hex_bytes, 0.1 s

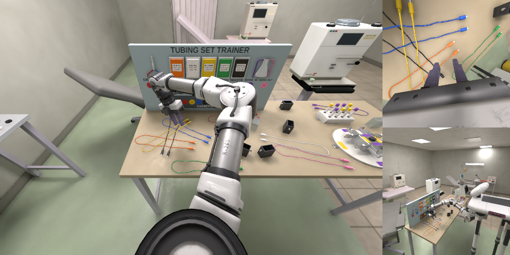R -64 487 520, 32 93 -16, 82 -36 -46, 32. Base. Head 0 45. Camera 624, 0 71 71, 100 0 0

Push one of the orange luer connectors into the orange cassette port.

81480784F7BA86E97FB5A800800800800800
